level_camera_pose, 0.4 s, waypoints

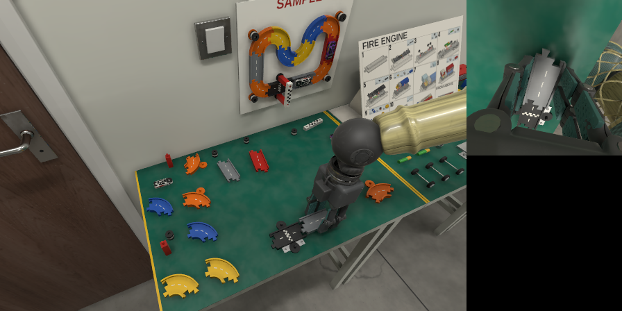R 188 550 317, -8 99 -6, 39 -2 -92, 40. Base. Camera 583, -4 72 69, 100 5 0
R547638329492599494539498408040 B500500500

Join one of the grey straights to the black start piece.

R546638329498600495539496408036
